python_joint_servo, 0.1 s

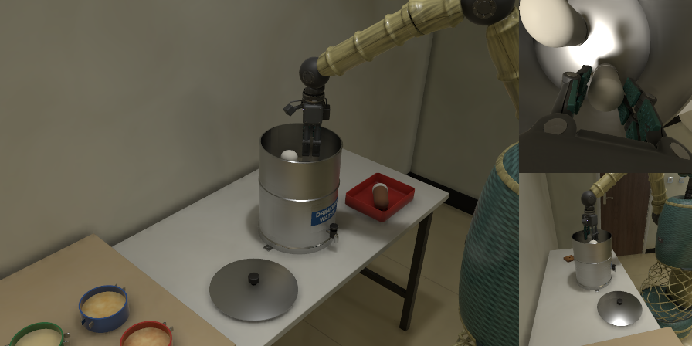R joints 155 -14 11 99 10 -54 154, 715 -9 287, -1 0 -100, 59 -80 0, 53. Torso joints 466. Camera -130 1209 1093, 56 -65 -52, -76 -65 1
arm.servo_j([2.706, -0.248, 0.194, 1.732, 0.167, -0.943, 2.688])
arm.gripper.move(0.053)
torso.move(0.466)

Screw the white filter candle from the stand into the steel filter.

arm.servo_j([2.708, -0.250, 0.195, 1.730, 0.165, -0.945, 2.686])
arm.gripper.move(0.062)
